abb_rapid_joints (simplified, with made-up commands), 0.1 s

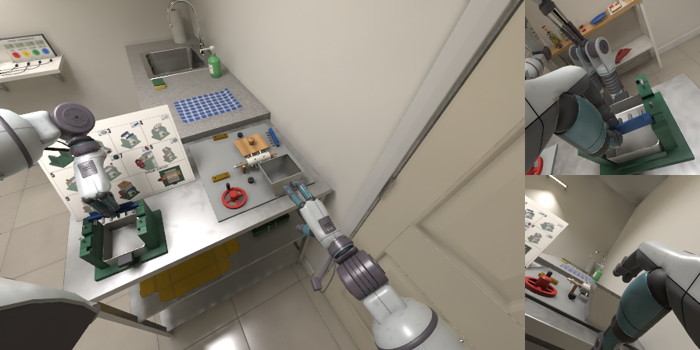R joints -4 35 -28 131 -7 -16 32, 480 -28 981, 63 44 -64, 53 36 77, 119, tips 21 -13 152, 30 129 154, 6 129 155. L joints 51 85 -60 106 117 -97 -117, 366 499 1016, -8 -2 -100, 73 68 -7, 0, tips 22 -44 153, 25 -70 155, 9 -56 78. Torso joints 568. Base. Camera 105 13 1546, 66 11 -75, 16 -99 0
T_ROB_R: MoveAbsJ [-3.8,35.5,-28.4,130.7,-6.9,-16.4,31.5], v10, fine, tool0;
T_ROB_R: g_MoveTo 119.0;
T_ROB_R: Set_thumb [21.3,-13.3,152.0];
T_ROB_R: Set_index [29.9,129.3,153.7];
T_ROB_R: Set_middle [5.7,129.4,154.5];
T_ROB_L: MoveAbsJ [50.9,84.7,-59.5,105.6,117.4,-97.3,-117.3], v10, fine, tool0;
T_ROB_L: g_MoveTo 0.0;
T_ROB_L: Set_thumb [21.8,-43.5,152.9];
T_ROB_L: Set_index [24.8,-69.8,155.0];
T_ROB_L: Set_middle [8.6,-55.8,78.2];
Set_torso [568.1];
Set_base [0.0,0.0,0.0];

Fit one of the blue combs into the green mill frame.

T_ROB_R: Set_thumb [21.3,-12.5,151.9];
T_ROB_R: Set_index [30.0,128.6,153.6];
T_ROB_R: Set_middle [5.7,129.3,154.5];
T_ROB_L: MoveAbsJ [50.4,85.2,-59.6,105.4,117.9,-96.4,-119.1], v30, fine, tool0;
T_ROB_L: Set_thumb [24.3,-59.7,147.7];
T_ROB_L: Set_index [27.3,-53.3,149.0];
T_ROB_L: Set_middle [8.6,-55.8,78.1];
Set_base [-0.2,0.0,0.0];
